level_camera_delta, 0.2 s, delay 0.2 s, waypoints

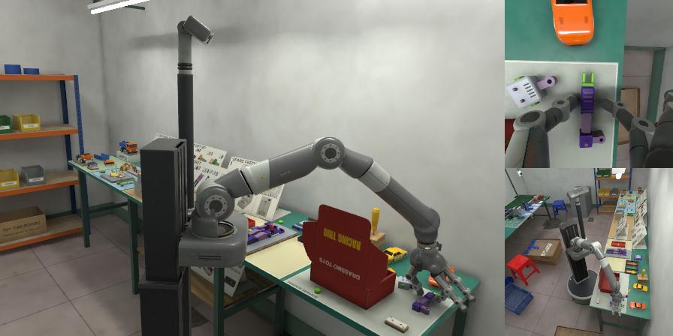R 634 725 1173, 20 98 3, 64 -11 -76, 41, tips 0 -33 176, 30 125 157, 0 31 178, -30 125 156. Base. Camera 1558, 1 24 97, 100 -3 0

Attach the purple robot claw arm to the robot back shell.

R500499500499501499491t500504500i500500500m500495500r500501500
